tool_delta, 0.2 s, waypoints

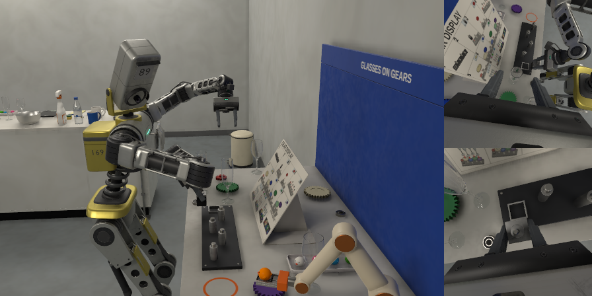R -94 686 1480, 49 87 2, 6 -2 -100, 40. L 14 431 1656, 3 74 -67, -100 0 -5, 60. Base. Camera 769, -1 31 95, 100 2 0

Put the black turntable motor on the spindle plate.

R503500503499500500461 L500501500500500499500 B501500500
